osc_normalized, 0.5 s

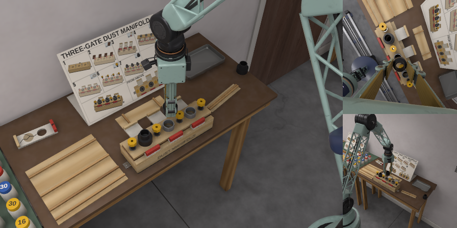R 706 72 199, 2 -2 -100, 84 -54 2, 50. Camera 69 573 1117, 50 -40 -77, -61 -79 1

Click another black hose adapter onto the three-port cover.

[-0.022, 0.052, -0.303, -0.003, 0.009, 0.030, 0.53]
